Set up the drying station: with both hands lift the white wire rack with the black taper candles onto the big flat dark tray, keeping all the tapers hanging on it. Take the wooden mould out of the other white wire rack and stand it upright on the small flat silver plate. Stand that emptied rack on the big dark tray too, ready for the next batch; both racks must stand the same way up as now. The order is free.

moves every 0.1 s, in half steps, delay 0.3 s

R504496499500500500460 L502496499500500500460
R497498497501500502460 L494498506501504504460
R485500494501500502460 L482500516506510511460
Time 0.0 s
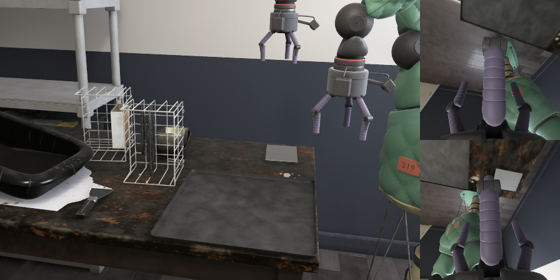C519 R556550591500600500446500584102e634451607 L574574486500600500446500584102e649467477

R469504489499502504500 L461502534511522522460
R453508484500504506460 L437504552514536531460
R434512479501504508460 L417504569515548541475
R416514475501506510460 L404506580512556551500
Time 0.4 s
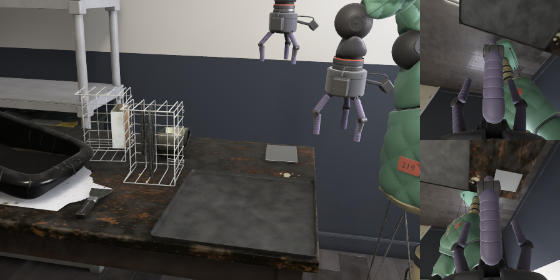C519 R553550590499600500446500584080e632451606 L570574489493600504452494587059e649467477

R401518467501506510478 L397506586508562556500
R387520463500508513500 L394506587501564561500
R380522459501508515500 L392504588493564563500
R376524460501508515500 L394504587485562564500
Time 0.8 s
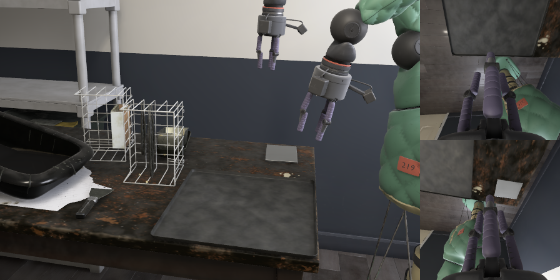C519 R541553587495600500449497586027e621454605 L557576500474595514480480596045e645469480

R373524459501508515500 L394504587477560566500
R373524459501508516500 L394504587469558567500
R383522462501506515500 L402502580468550563500
R401518467501506515500 L417502569469542554500
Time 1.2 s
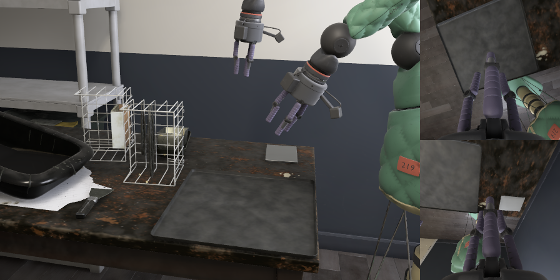C519 R520557581488599501453493588027e605460600 L539577514450583522520486597045e639474485

R417514472500504513500 L433500560471532547500
R422510475500504513500 L436500556470528543500
R410512470500506513500 L426500564464528550500
R395518467500506513500 L412504571456530558500
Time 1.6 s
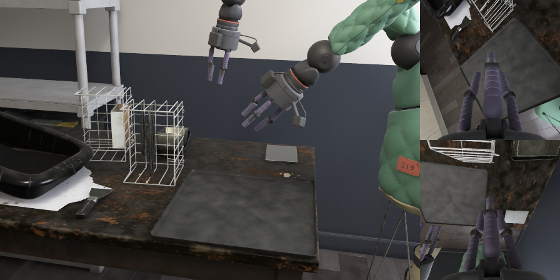C519 R503561575482598502457490589027e593468595 L524578526432569524545513588045e632481491

R390522464500508513500 L400510574450530565500
R395522467500506513500 L396516567446526568500
R410514470502506512500 L400524555448518567500
R427510475501504510500 L409526542452512566500
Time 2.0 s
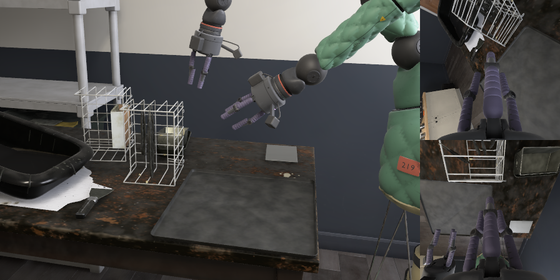C519 R487564570476597503460487591027e582477590 L510579536418552523549546574045e624492499

R446506482501504508500 L429526527461506555500
R462504487 L449520517471502541500
L473510509483500526500
hold
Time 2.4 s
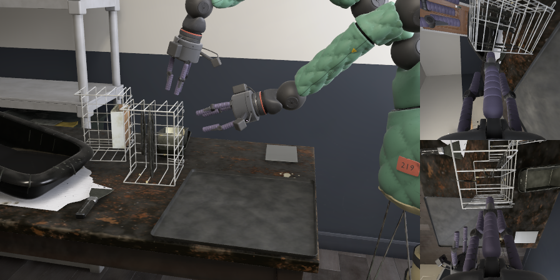C519 R473567566471596504463485592027e574487584 L494584544406527520533578553045e615511508

hold
R504496499501500502500 L502496499
hold
hold
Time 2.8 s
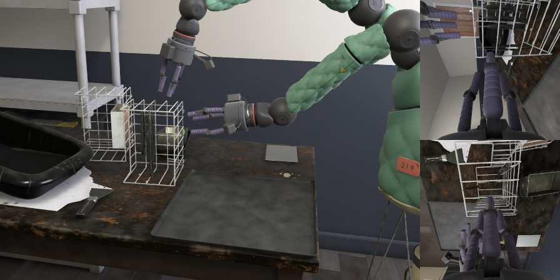C519 R470568565470595504464485592027e572489583 L490585545403517518524585547045e613519510

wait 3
R506492500 L504492499
R506490500
L506492498
hold
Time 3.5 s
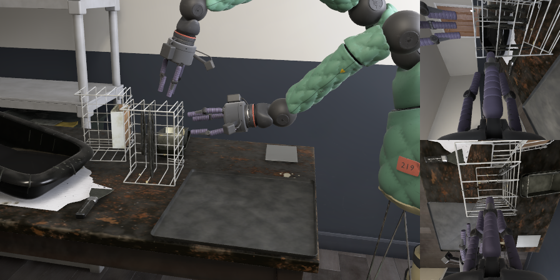C519 R470568565469595504464484592027e572489583 L490586545403517518524585547045e613519510

hold
hold
R499510498 L488498502
R496524499 L472502505
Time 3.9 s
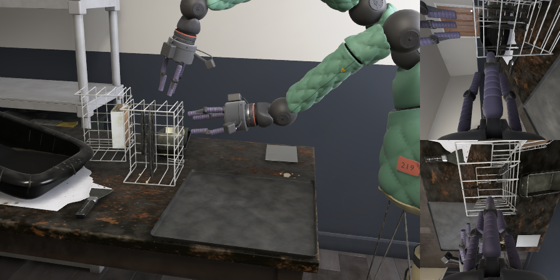C519 R470567565469595504464484592027e573488583 L491585545403517518524585547045e613519510

R489542499500502500500 L452506509502500499500
R485554501 L442510510
R484556501 L442508510
R486552502 L446506509
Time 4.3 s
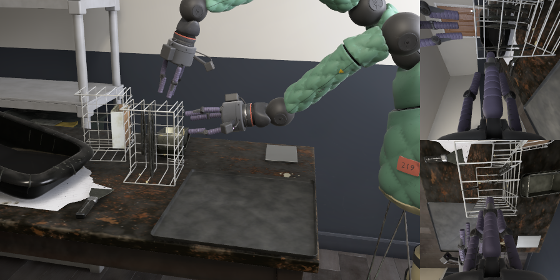C519 R469571565469595504464484592027e571491583 L487586546403517519524585547045e612522511

R488542502 L454504508
R492534501 L464502505
R496520499 L478500503
L492498501
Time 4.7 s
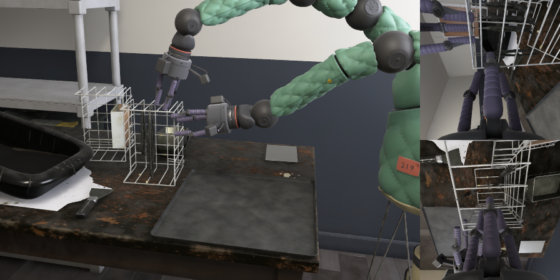C519 R466580565470595504465485592027e568497582 L477588548403517519524585547045e610534515

hold
R506496500500500500473 L504496501500500500460
L504494499500500500460
L504496499500500500460
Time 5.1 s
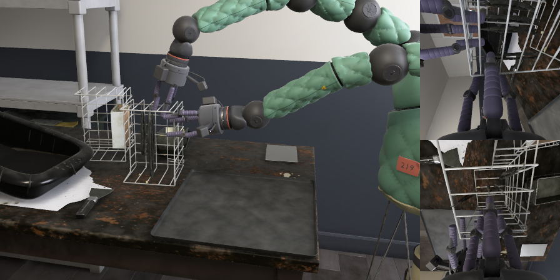C519 R465583565470595504465484592027e567499582 L473588548403518519524585547045e609539516

hold
L506494498500500500460
L506494498500500500471
R504496499
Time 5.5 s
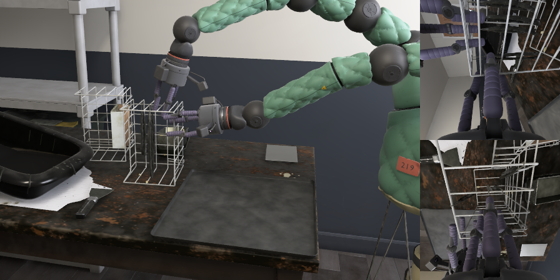C519 R466583565470595504465485592022e567499582 L473588548403518519525585547028e609539516

L504494501
hold
hold
hold
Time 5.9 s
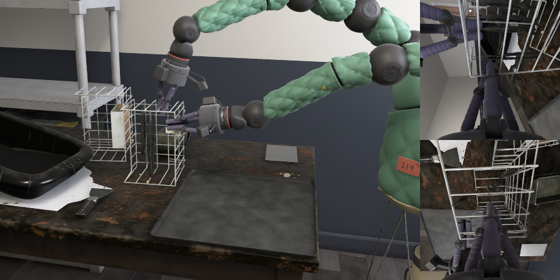C519 R466583566470595504465485592005e567499582 L473588548403518519525585547007e609539516

hold
hold
L506494500
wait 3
R504484499 L506482500
R502470499 L506468500
R502450499 L506448500
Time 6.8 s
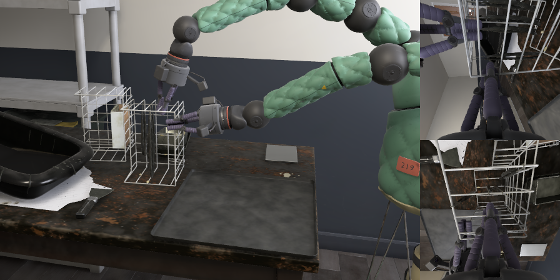C519 R466583566470595504465485592005e567499582 L473588548403518518525585547007e609539516

R504438499 L506438500
R504440499 L506440500
R504452499 L504450501
R504468499 L504468501
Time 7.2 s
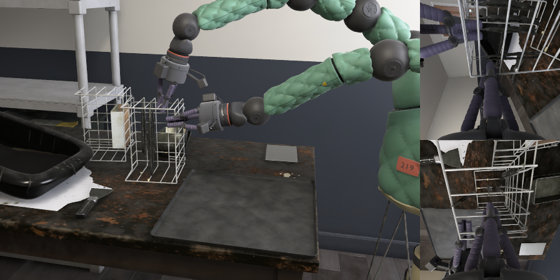C519 R465579565470595504465485592005e568497582 L474584548403518518525585547007e609533516

hold
hold
R504494499
hold
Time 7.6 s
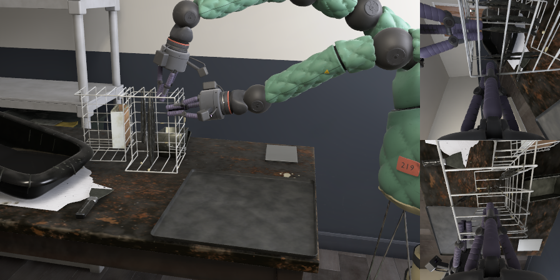C519 R466572565470595504465485592005e568495582 L474577548403518518525585547007e610528515

hold
R509496489 L509496489
R515496476499502503500 L515496476
R524496457 L524496457
R531494441 L533494441
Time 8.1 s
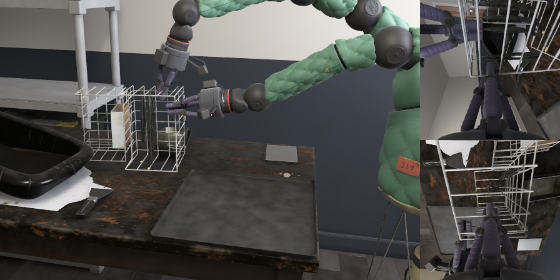C519 R466572565470595504465485592005e569495581 L474577548403518519525585547007e610528515

R540494424500502500500 L540494424501502502500
R549492411500502500500 L547496411
R554494401500504500500 L552498401501504502500
R557494395 L555498396e514456420
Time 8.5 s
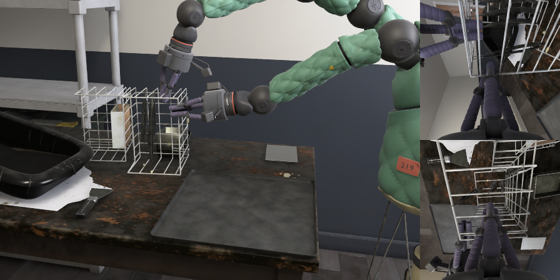C519 R470572557469595504465484593005e571491579 L478577540403518519525585547007e611522508

R556494394499504503500 L556498394
R556494394 L556498394500502500500
R556494394 L556498394
R558492393498504501500 L556498394501504502500
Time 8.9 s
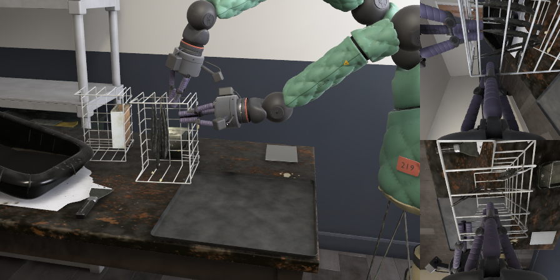C519 R478572541469595506467484593005e574488572 L486577523404517520525585546007e614514496

R558492393 L556500394
R557494391498504501500 L556500394
R555494392 L556500394502502499500
R556492394498504501500 L554500394500502500500
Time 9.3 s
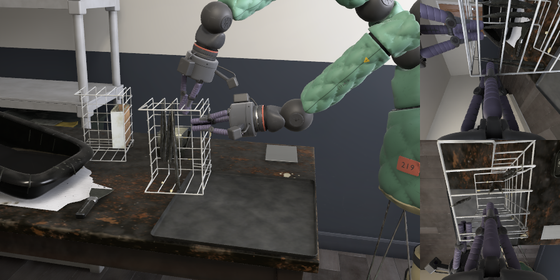C519 R487572524468595506469483594005e577486565 L494577506404516522525585546007e618508482

R555492396 L555500396500504500500
R553494399 L552502401
R548498409499502503500 L547506411
R540504424 L541512426
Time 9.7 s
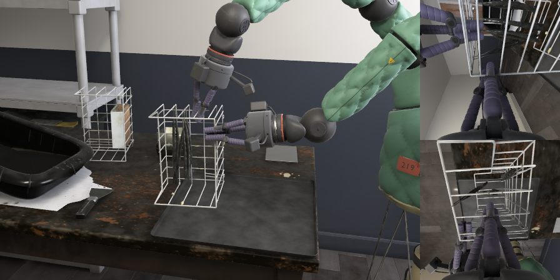C519 R495572506468595507470483594005e579486555 L503577489404516524525585546007e624505470

R530516444 L531524446500502500500
R521528462498502501500 L522536463
R513534477 L512542479
R506534487 L508542491
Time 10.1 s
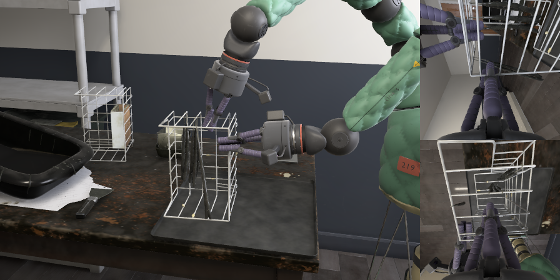C519 R502573493468594507471483594005e581488548 L509579475404515525526585546007e628505461

R504528494 L506534498
R504522499 L504530501
R504512501 L505520503
R503504501498502501500
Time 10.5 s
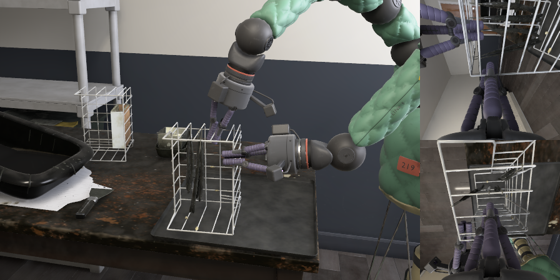C519 R503580490468594507471483594005e580491545 L510585472404515525526585546007e628510459

L503508503
hold
hold
hold
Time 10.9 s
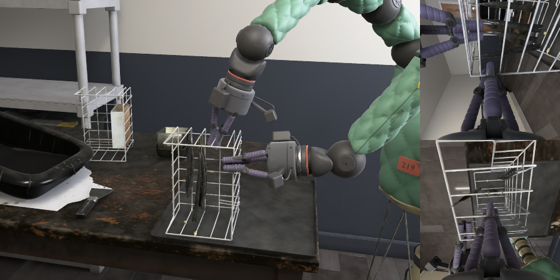C519 R503582490468594507471483594005e580492545 L511587472404515525525586545007e627512459

L503496501500500500500
hold
hold
hold
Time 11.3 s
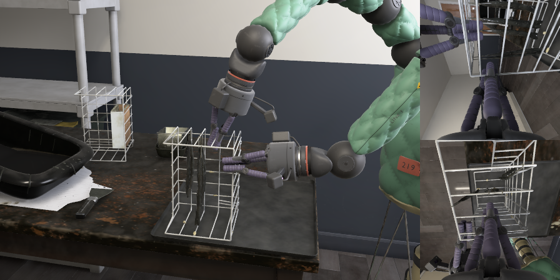C519 R503582490468594507471483594005e580492545 L511587472404515525525585545007e627513459

hold
hold
hold
hold
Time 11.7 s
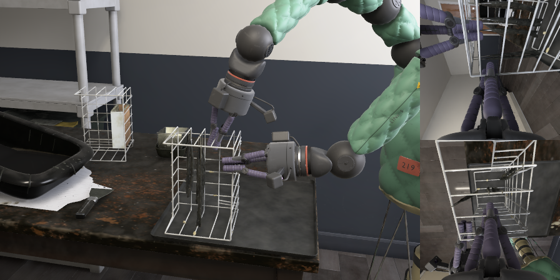C519 R503582490468594507471483594005e580492545 L510587472404515525525585545007e627512459

R501498502498502501522 L503496501500500500538
hold
hold
hold
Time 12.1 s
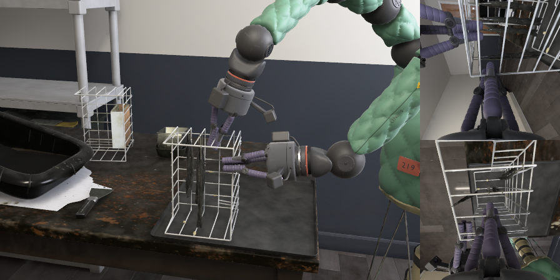C519 R503582490468594507471483594005e580492545 L510587472404515525525585545007e627512459

R504500501
hold
hold
hold
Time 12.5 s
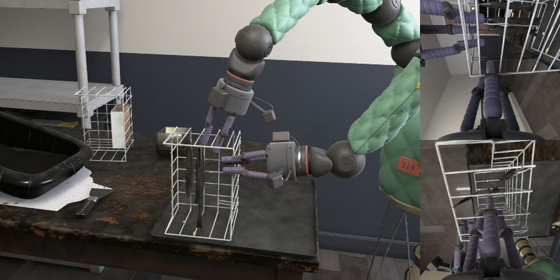C519 R503582490467594506472484595028e580492545 L511588472404515525525585545030e627512459

R504496501 L506496500
R508486499 L518498498
R513470500 L538496494501500497500
R518450498 L563492486
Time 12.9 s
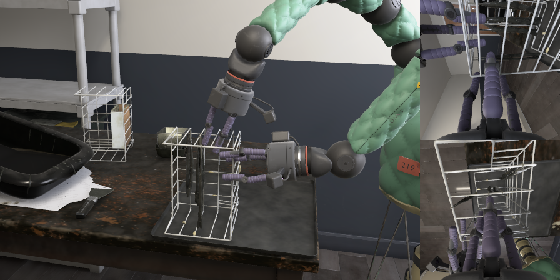C519 R503582490467594506472484595028e580492545 L511587472404515525525585545045e627512459

R524434496 L584484475
R528424495 L603480456500500500500
R528426495 L610476437
R522436497 L608474410
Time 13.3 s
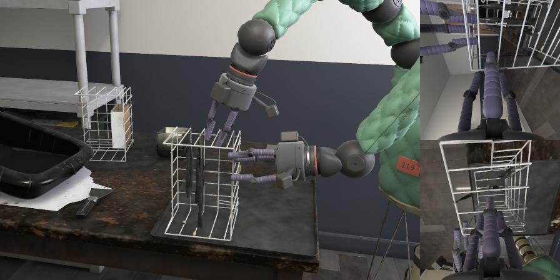C519 R505576489467594506472484595028e582488546 L518587470405516525526585546045e632508456

R518454498 L601474390
R511472501 L594474375
L591474367
L589476366
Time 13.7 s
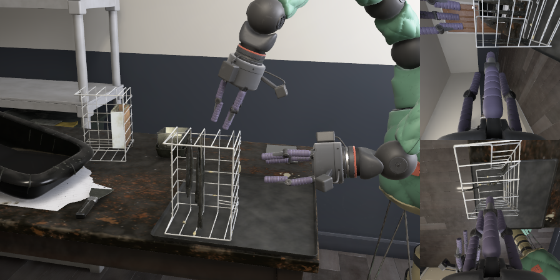C519 R509566489467594506472484595028e585483547 L536583458404516525526585546045e644501446

L584476372
L576478385
L566482405
L549484430
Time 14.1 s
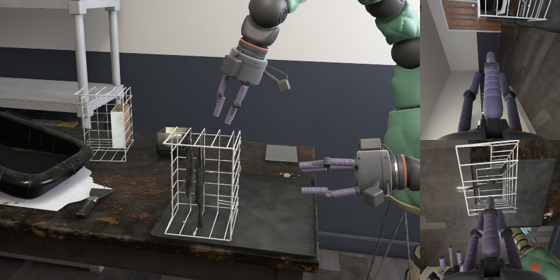C519 R509565489468594506472484595028e586482548 L550580436404515525526585546045e657499436

L535488451
L519490473
L508494487
hold
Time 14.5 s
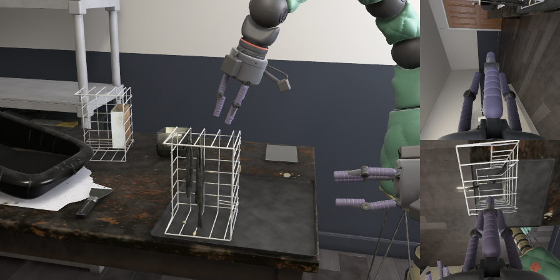C519 R509564489467594506472484595028e586482548 L559578423405516525526585546045e664498431

hold
hold
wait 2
L499498504
R499498504 L497498505
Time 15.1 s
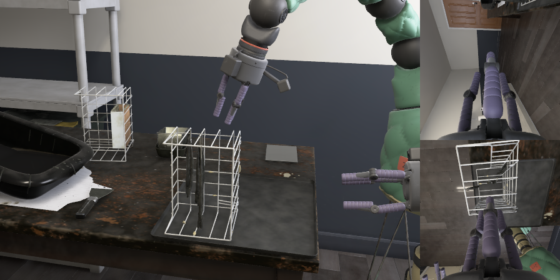C519 R509565489467594506472484595028e586482548 L560577421405516525526585546045e665498431

hold
hold
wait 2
R497494516491508499506
R490492533482516497500
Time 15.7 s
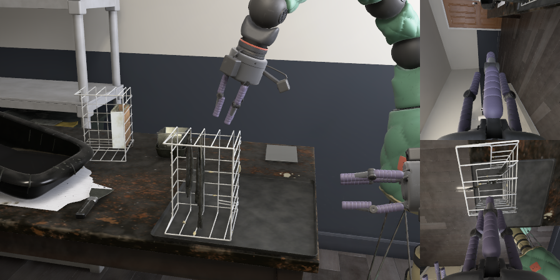C519 R509565489467594506472484595028e586482548 L559578421405516525526585546045e665498431

R477488560468530498500
R466484583457542497500 L501496504
R455478607442554498500
R445472627432562499500
R438472644430566504500
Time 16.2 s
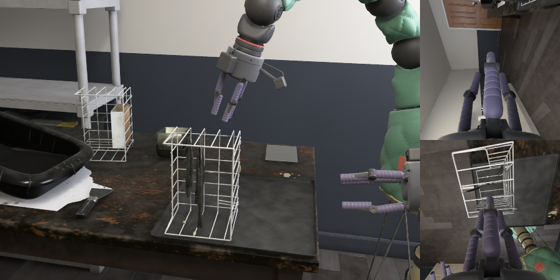C519 R507564494469595499482495598029e585479556 L559578421405516525526585546045e665498431

R434472652432568510500
R433476656437566514500
R431482657443564519500
R430492659451562524500
